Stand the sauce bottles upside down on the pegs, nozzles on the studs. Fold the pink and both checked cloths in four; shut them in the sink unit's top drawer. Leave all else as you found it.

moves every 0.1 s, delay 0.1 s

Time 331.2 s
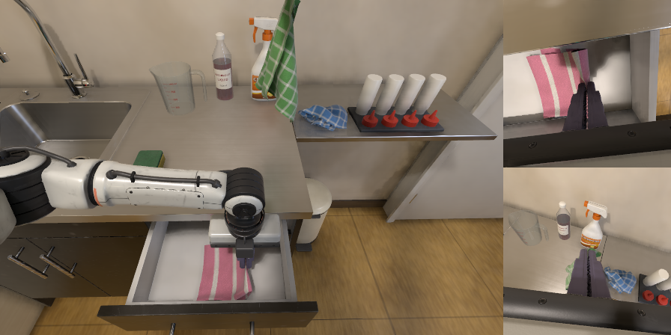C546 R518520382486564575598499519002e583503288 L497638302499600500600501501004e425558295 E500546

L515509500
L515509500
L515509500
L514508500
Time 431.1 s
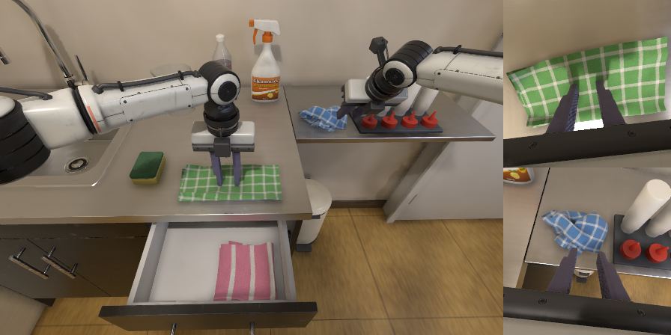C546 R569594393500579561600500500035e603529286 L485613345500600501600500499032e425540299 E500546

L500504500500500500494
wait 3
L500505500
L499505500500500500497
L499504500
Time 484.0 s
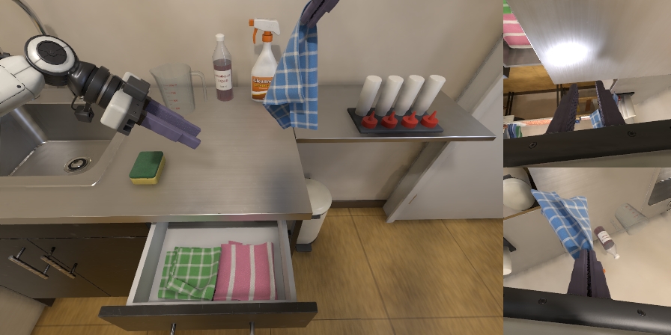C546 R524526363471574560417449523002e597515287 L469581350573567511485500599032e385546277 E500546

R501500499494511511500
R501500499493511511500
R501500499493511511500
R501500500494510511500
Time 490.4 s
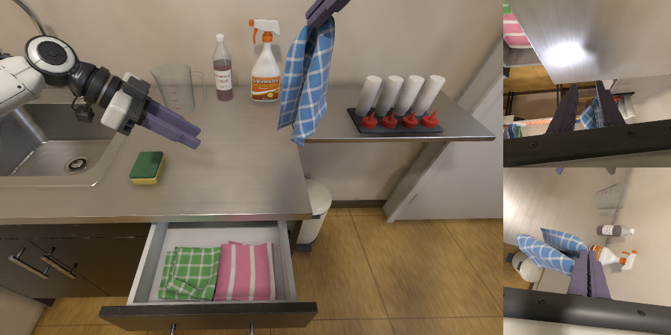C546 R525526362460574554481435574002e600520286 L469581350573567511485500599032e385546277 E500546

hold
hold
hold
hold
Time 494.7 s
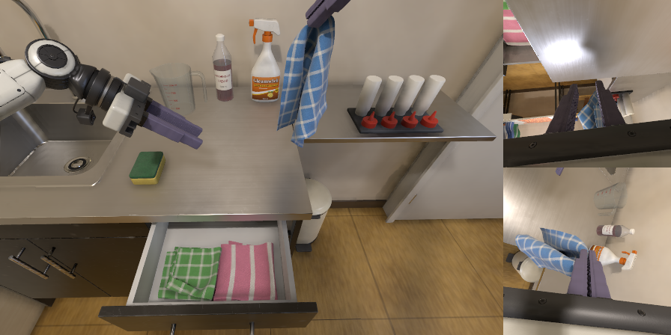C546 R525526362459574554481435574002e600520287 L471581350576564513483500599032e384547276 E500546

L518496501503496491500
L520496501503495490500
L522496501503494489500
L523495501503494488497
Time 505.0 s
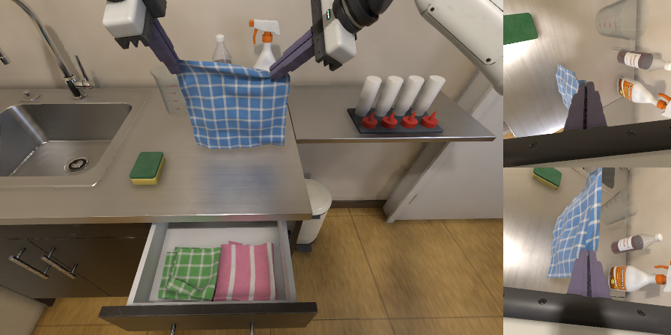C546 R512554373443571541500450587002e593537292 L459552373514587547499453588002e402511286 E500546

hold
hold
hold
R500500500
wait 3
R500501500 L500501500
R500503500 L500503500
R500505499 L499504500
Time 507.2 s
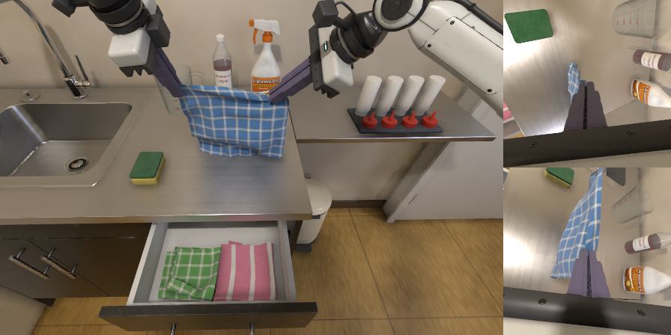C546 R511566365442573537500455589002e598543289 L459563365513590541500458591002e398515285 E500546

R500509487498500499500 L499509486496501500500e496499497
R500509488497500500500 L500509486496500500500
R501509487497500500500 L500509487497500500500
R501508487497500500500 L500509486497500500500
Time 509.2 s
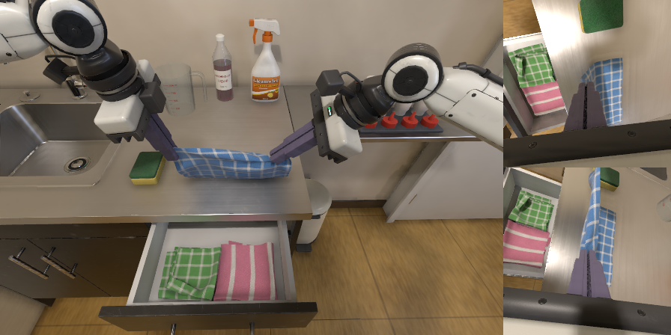C546 R511584335443578523501472596002e610550279 L459582334514597520500480598002e388519278 E500546

R500507487497500500500 L500507487497500500500
R500507487497499500500 L500507487497500500500
R500507487 L500507486497500500500
R500507487498500500500 L499506486497500500500
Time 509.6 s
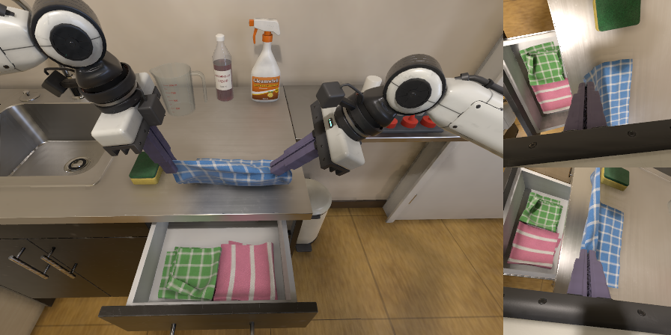C546 R511587329442579520500475597002e612551277 L459585328514598516500484599002e386521277 E500546

R501506488497500500500 L500506487497500500500
R501505488 L500506488497500500500
R500505490498500500500 L500506489497500500500
R500505492 L500504492498500500500
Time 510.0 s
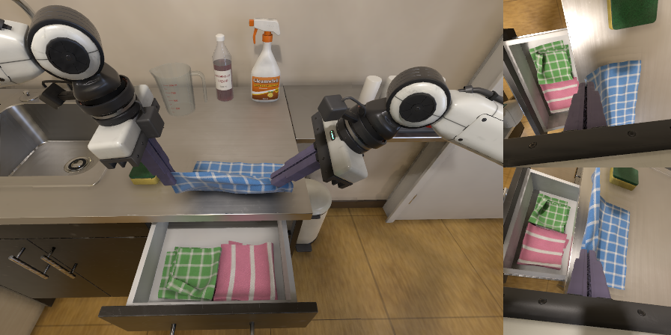C546 R511590324442580517500479598002e613552275 L459588322514598511500489599002e385522276 E500546

R500503495 L500503495
R500502497499500500500 L500502496499500500500
R500501498
hold
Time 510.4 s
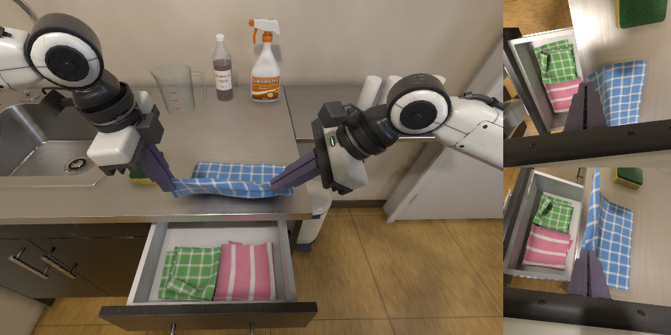C546 R511590322442580517500480598002e614553275 L459588321514598511500489599002e385522276 E500546

hold
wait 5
R501500501 L500499501499501500500
R501500502 L500499503
R501500503500501499500 L500500505
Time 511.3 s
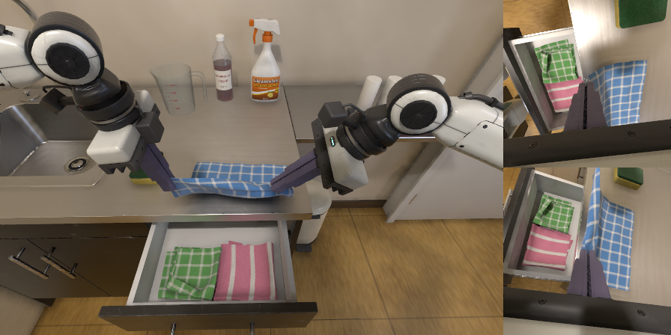C546 R511590323442580517500480598002e614553275 L459588321514599510501490600002e385522276 E500546

R501500504 L500499506500500501500
R502500505499501500500 L501499508499501501500e506495505
R503500507499501500500 L502499511499502501500
R503500508499502500500 L502499513
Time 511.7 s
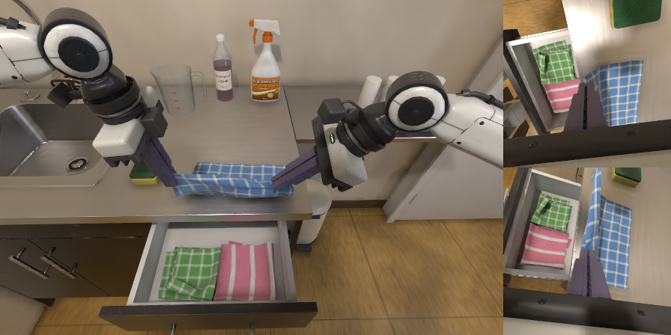C546 R512591325443580517501480598002e613553275 L460588325513599508502491600002e388521279 E500546

R502500508 L502499513499501501500
R502500509499501499500 L501498513499501501500
R503500509499501499500 L502499513499502501500
R503501509499502500500 L502500513
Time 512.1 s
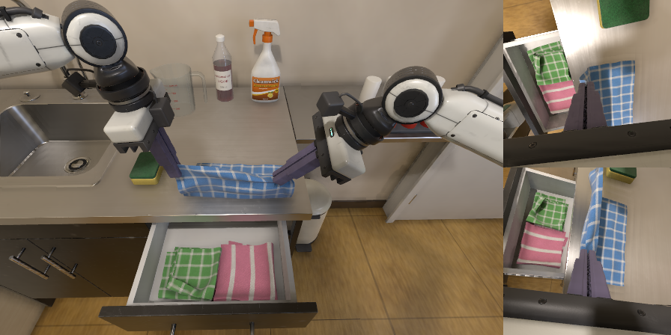C546 R513591329444581517504482598002e612553277 L461588331512599506505493600002e392521282 E500546

R503502509499502500500 L502501513499501501500
R502503509 L501502513
R502504509499500500500 L501504513
R502504509498500500500 L501504512500500501500
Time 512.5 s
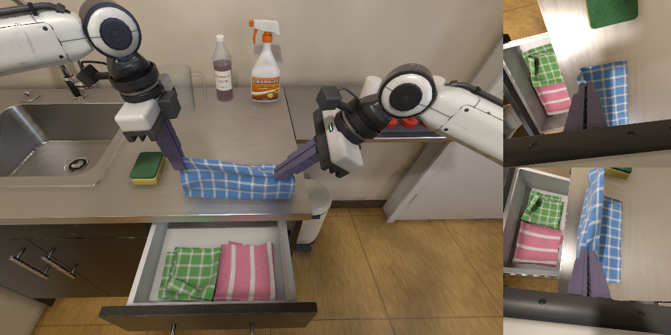C546 R514592333443581516505484599002e611553278 L461589337511599505505494600002e396522285 E500546

R502504509 L501504512499500501500
R502504509499500500500 L501505512499500500500
R501505509498500500500 L501506512499500500500
R501505509 L501505512
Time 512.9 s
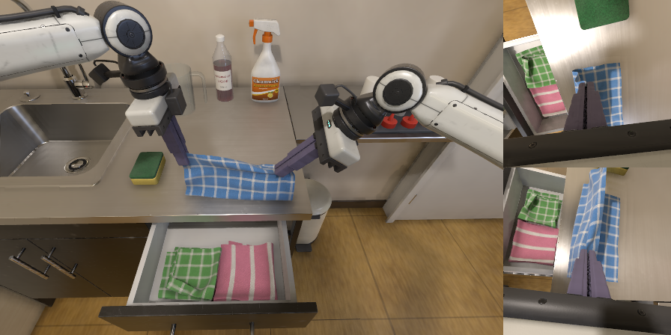C546 R514594337443581514505486599002e608554279 L462591342511599503505496600002e400524288 E500546

R502505509499500499500 L501505511499500500500
R502505508499500499500 L501506511
R501506507498501500500 L501508510
R501507507 L500509509500500500500e508502505
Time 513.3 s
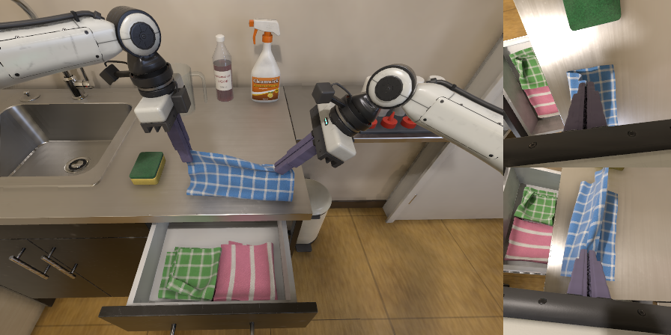C546 R515596341443582512505489599002e606555281 L463594347511599502505497600002e404526291 E500546

R501507507499500500500 L500509509499500500500e509502505
R501507506 L501508509e509503505
R501508506499500500500 L501509508499500500500
R501508507498500500500 L500510508
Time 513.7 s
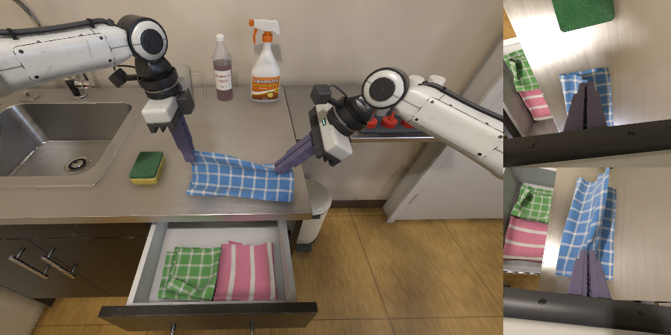C546 R515599344443582511505490599002e604556282 L463597350511599500505499600002e408527293 E500546

R501507506 L500510508
R501507505499500499500e496499503 L501510507
R501507505e498497502 L500510506499500501500
R501507505499500500500e497500502 L500510506
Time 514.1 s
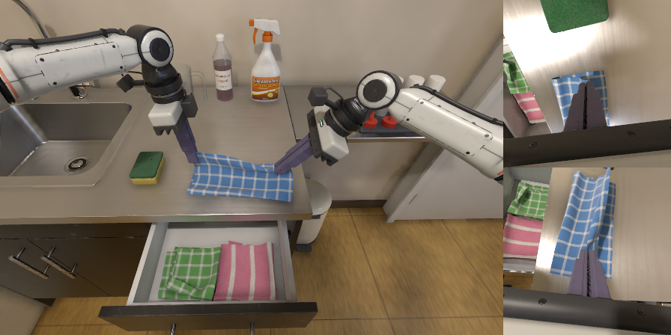C546 R516603346443582509505492600002e602556283 L463603354510599499505501600002e411529294 E500546

R501508504 L501510505
R501508503499500500500 L500510504
R501507503 L500510503
R500507502499500500500 L500509503
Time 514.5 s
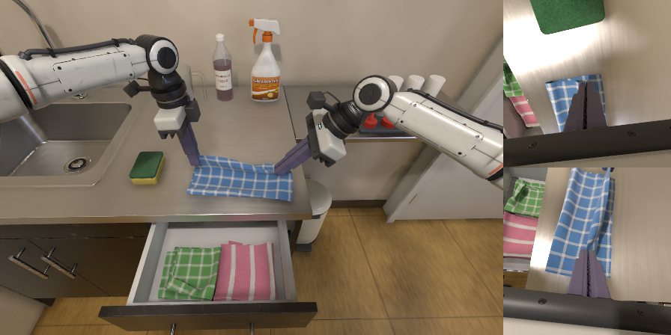C546 R516606348443582508505494600002e601557284 L463606355510599499505501600002e413532295 E500546

R501507502 L500508503
R501506501 L500507502
R501504501 L500505502
R501503501 L500503501
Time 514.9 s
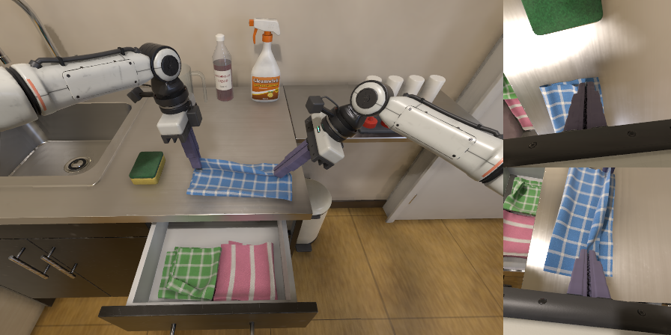C546 R516608348443582507505494600002e600558284 L463609357510599499505500600002e414534296 E500546

R500502501 L500502501
hold
hold
L500500500
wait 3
R501500501499500500510 L500500500500500500510
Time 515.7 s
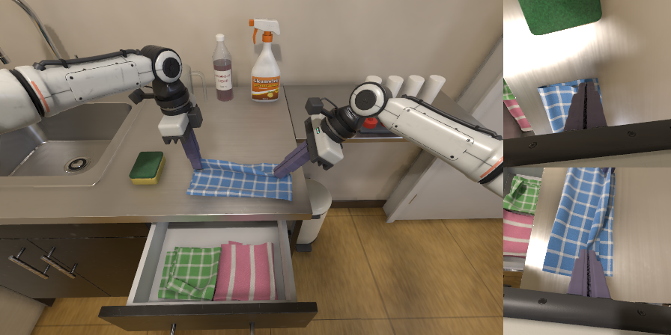C546 R516609349443582507505494600002e600558284 L464610357510599499505500600002e415534296 E500546

R501500501499500500505 L500500501500500500506
R500499501500500500509 L499500502500500500510
R499499502 L499500502
R499499503500500500506 L500499502500500500512
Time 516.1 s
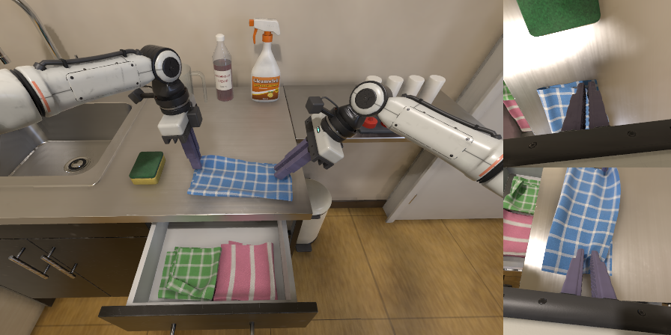C546 R516609349443582507505495600005e600558284 L463610358510599499505500600007e415534296 E500546

R500499503 L501499503
R501499503500500500510 L501499503500500500507
R501498503 L500499503
R501497503500500500504 L500497503500500500504
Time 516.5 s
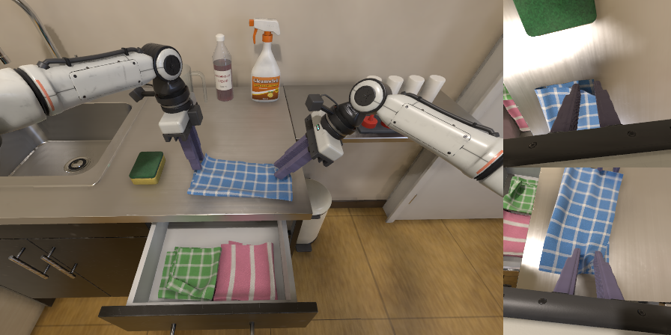C546 R516608351443582507505495600024e599558285 L463610359510599499505500600025e416534296 E500546

R502495502 L501495502
R504492502 L501492502
R507489501 L501488501
R508486500 L501486500
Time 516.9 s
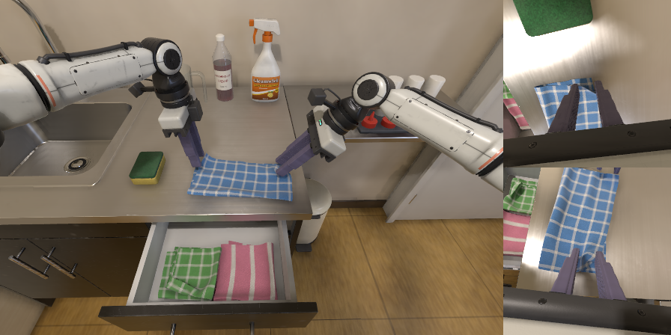C546 R518605351443582507505495600028e599556285 L464606360510599499505500600029e417533297 E500546

R509484499 L501485499
R510484498 L501484498500501500503
R513485496 L502486498500504500500e501491500
R515485495 L504489497500507500504e502492500
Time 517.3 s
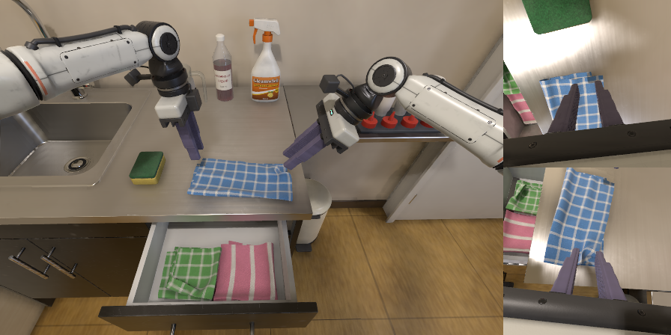C546 R523598350443582507505495600028e603554284 L464600359510599499508500600029e417529296 E500546

R517487493 L506492497500509501500e504494500
R519489490 L508495497501512501500
R522490489 L508497496501515501500
R523491488 L509498495501516500504
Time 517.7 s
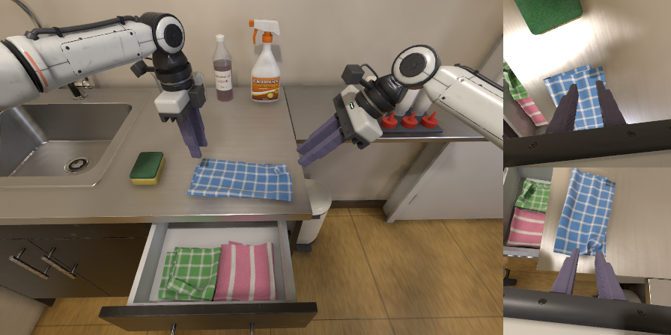C546 R533592346443582507505495600028e609552279 L468597357509600498529499596037e419528297 E500546

R523491488 L509499496501516500500
R523491488 L509500496501517501500
R524491488 L509500496501517501500
R523491488 L510499495501517501504
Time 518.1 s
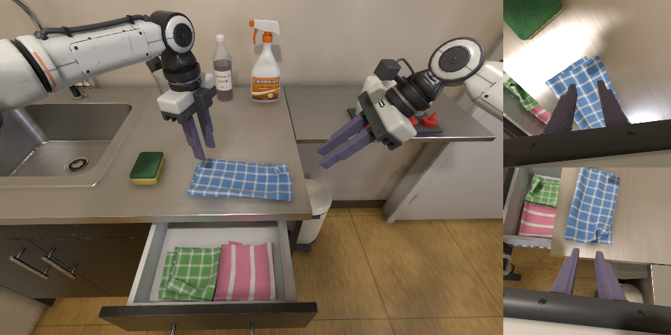C546 R542589341443582507505495600028e617550273 L471597355507600498550498587037e421528297 E500546

R523491488 L510499496501516501500
R523491488 L509499496501516501500
R522492488500499499500 L509501496500516501500e508496501
R520493488501498499500 L509502496500516501504e508497501
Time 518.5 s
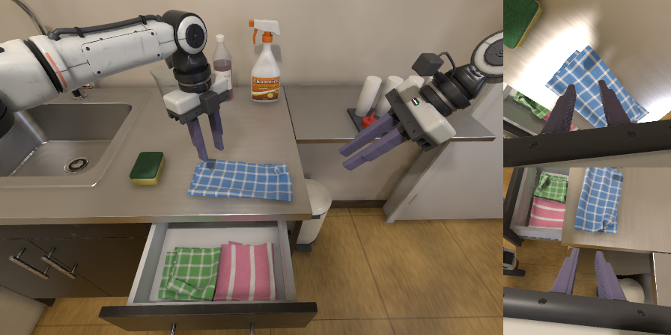C546 R552585336443582507504494600028e622548266 L476597354505600497570498571041e424528298 E500546

R519494489501498499500e511491486 L509502496501515500500
R518495490501497499500e510492486 L510504496501515500500
R517495491502496498500 L510505496501514501500
R516497490502496498500 L510505496501514501503
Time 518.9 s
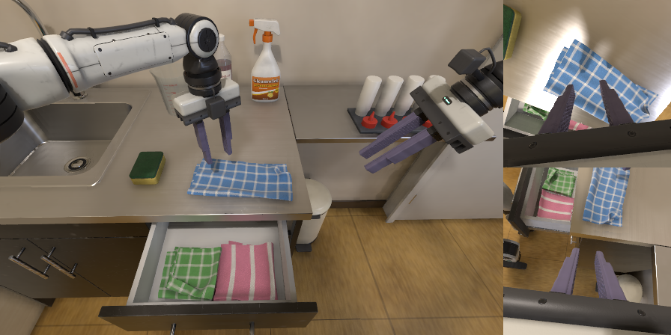C546 R560582331445583507500491600028e627545260 L480598352504600498585498553045e427528298 E500546

R515497490503496498500 L510506496501514501500
R516497491503496498500 L510506496501514500500
R516497491502496498500 L510505496501514500500
R516497490502496498500 L509505496501514501503
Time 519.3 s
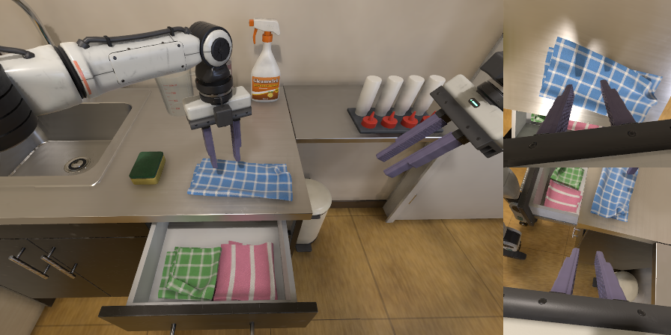C546 R567581327447584507494487599028e630543254 L484600350502600498594498534048e429530299 E500546

R516497490502496498500 L510506496501514501500
R516497491502496498500 L510506496501514500500
R516497491502496498500 L510505496500514500500
R515497491502496499500 L509505496500514501503e507499500
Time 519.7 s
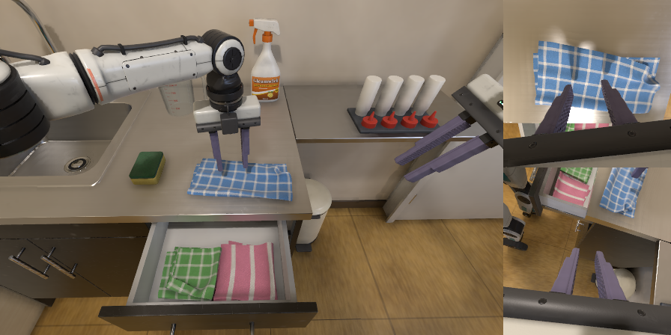C546 R574579323449586507487484598028e632542249 L489603348501600499599499512051e432531299 E500546

R513497492502496499500 L508504497501512501500
R510498493502497499500 L506503498501509500500
R506499495501498499500 L504503498500506500500
R504499498500499499500 L503502499500503500500
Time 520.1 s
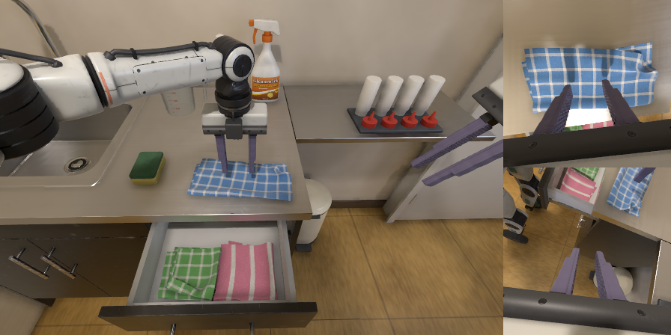C546 R579578320450586508483481597028e634541245 L491605347500600500600500497054e434531300 E500546

hold
R501500500 L500500500500501500500
hold
hold
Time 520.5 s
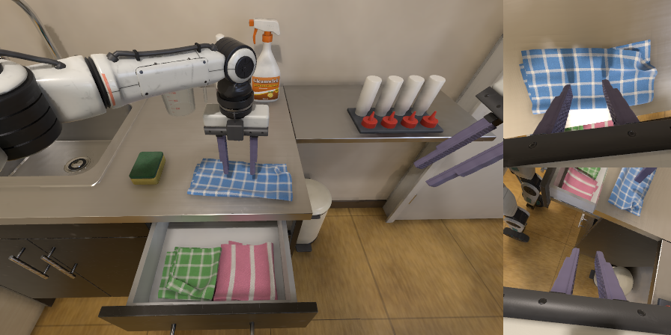C546 R579578320450586507482482597028e634540245 L492605347500600500600500496054e434531300 E500546

L500502500
L500505501
L501508501
L501511500501501500500
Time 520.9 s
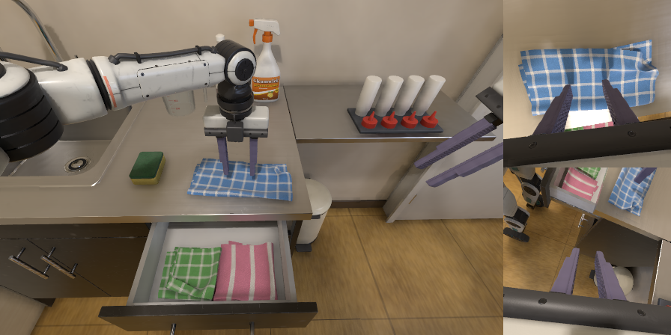C546 R579578319450586507482482597028e634540245 L492607347500600500600500496054e434532300 E500546

L501512500501502500500
L501512500
L501509501500501500500
L501506501
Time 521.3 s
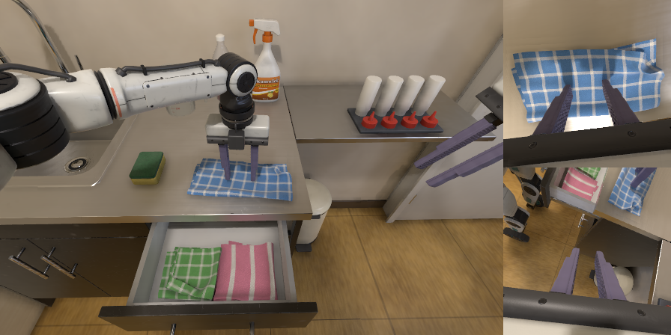C546 R579578319450586507482482597028e634540245 L492612347500600500600500494054e435535300 E500546

hold
hold
hold
L499501500
hold
